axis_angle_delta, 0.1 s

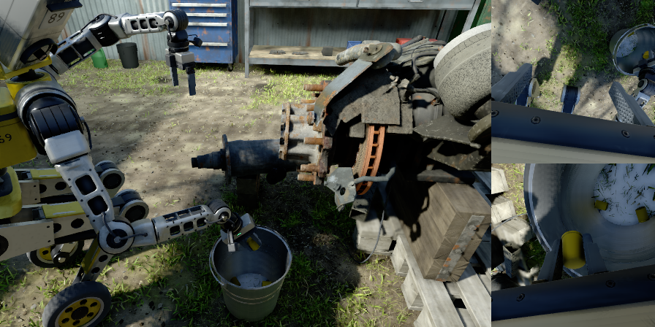R 457 -462 298, 48 -22 -85, -77 35 -53, 28. L 461 -68 742, 0 0 -100, 0 -100 0, 110. Camera 5 -991 1096, 51 65 -56, 78 -62 0

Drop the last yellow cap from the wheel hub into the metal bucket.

right position: -0.1 0.1 -1.0; rotation: 0.39 0.92 -0.03 1.5; gripper: 0.0
left position: 0.0 0.0 0.0
